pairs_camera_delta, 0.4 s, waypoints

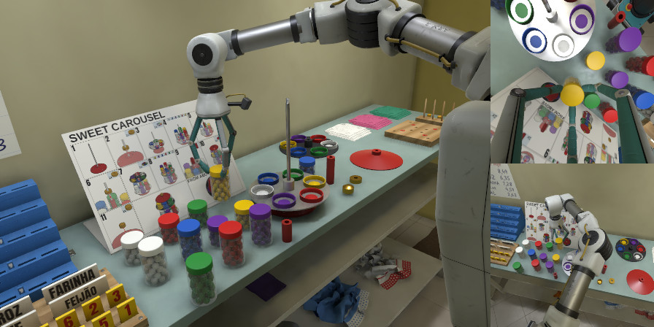R -68 14 947, 6 91 41, -60 36 -72, 43, tips 0 -28 198, 24 14 199, -24 14 199. Base. Camera 527, -6 -91 -41

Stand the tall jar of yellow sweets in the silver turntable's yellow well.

position x=+65 y=-71 z=+59 rotation rx=+0.1 ry=+1.0 rz=+0.5 grip=-15 thumb thumb_x=+0 thumb_y=+15 thumb_z=-4 index index_x=-20 index_y=-12 index_z=-7 middle middle_x=+21 middle_y=-13 middle_z=-7 | base forward=+0 left=+0 turn_left=+0.0
